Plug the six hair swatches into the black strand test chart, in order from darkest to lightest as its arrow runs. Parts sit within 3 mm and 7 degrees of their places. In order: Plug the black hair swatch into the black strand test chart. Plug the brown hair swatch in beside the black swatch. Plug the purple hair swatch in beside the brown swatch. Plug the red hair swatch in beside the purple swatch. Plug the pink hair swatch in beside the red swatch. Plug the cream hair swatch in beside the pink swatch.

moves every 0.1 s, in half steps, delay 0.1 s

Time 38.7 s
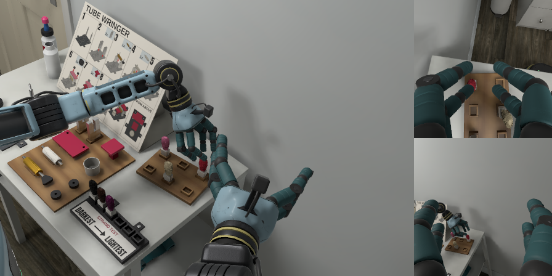C543 R528620364530507595594513470112t519434631i519566631m481566631r481434631e507666253 L515709457545582466443498418026t519521631i519479631m481479631r481521631e419677445

L512514511
L502508506
hold
L498500501502498499500
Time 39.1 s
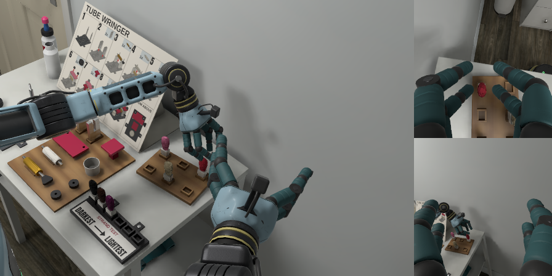C543 R528620364530507595594513470112t519434631i519566631m481566631r481434631e507666253 L518711459546583467444499417026t519521631i519479631m481479631r481521631e424674443

L497500499
hold
hold
L496512501
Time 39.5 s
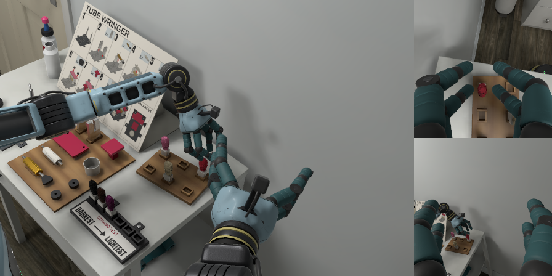C543 R528620364529507595594513470112t519434631i519566631m481566631r481434631e507666253 L518712459546583468444500417026t519521631i519479631m481479631r481521631e424675443

L496526501
L496548501
L498564501
L498570501
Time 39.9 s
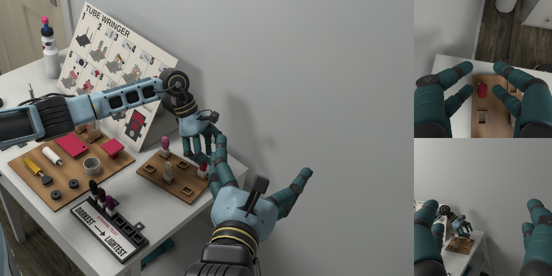C543 R528620364530507595594513470112t519434631i519566631m481566631r481434631e507666253 L518717460546583468444500417026t519521631i519479631m481479631r481521631e424676443

L497566499
L497550499
L497532499
L496516499
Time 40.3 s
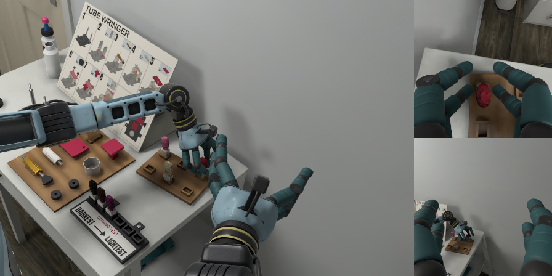C543 R528620364530507595594513470112t519434631i519566631m481566631r481434631e507666253 L518729460546583468444499417026t519521631i519479631m481479631r481521631e425678440

L496506499
hold
Lt500495500i500505500m500504500r500495500
hold
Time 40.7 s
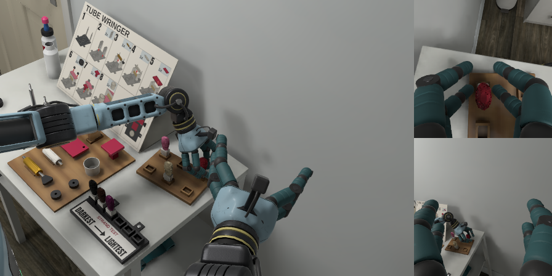C543 R528620364530507595594513470112t519434631i519566631m481566631r481434631e507666253 L518730460546583468444500417025t519521631i519479631m481479631r481521631e425679440

Lt500495500i500505500m500504500r500495500
Lt500495500i500505500m500504500r500495500
Lt500495500i500505500m500504500r500495500
Lt500495500i500505500m500504500r500495500
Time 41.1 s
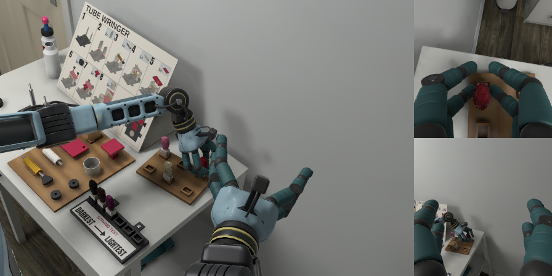C543 R528620364529507595594513470112t519434631i519566631m481566631r481434631e507666253 L518730460546583468444500417012t519514631i519485631m481484631r481515631e425679440

Lt500495500i500505500m500499500r500500499
Lt500495500i500505500m500499500r500501500
Lt500495500i500505500
Lt500496500i500505500
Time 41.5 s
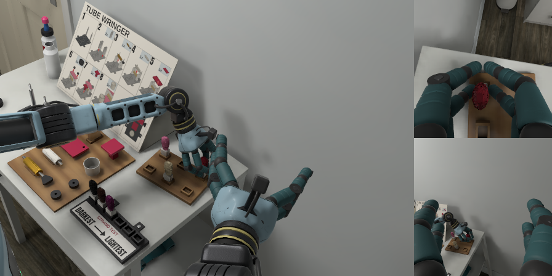C543 R528620364529507595594513470112t519434631i519566631m481566631r481434631e507666253 L518730460546583468444500417000t519508631i519491631m481483631r481515631e425679440

Lt500497499i500505498m500506498r500494498
Lt500493497i500511495m500513496r500487496
Lt500496498i500506497m500507498r500493498
Li500505498
